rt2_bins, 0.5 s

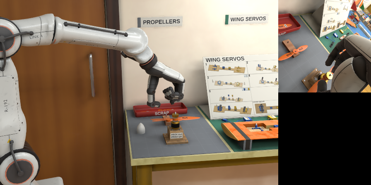R 590 164 130, 1 0 -100, 98 19 1, 26, tips 23 34 154, 24 100 156, 9 62 105, -14 57 94, -30 56 85. Camera 189 -828 517, 27 92 -29, 96 -30 -3

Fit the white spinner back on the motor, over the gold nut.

0 114 142 129 128 127 54 206 128 128 128 128 128 128 128 128 128 128 128 128 128 128 128
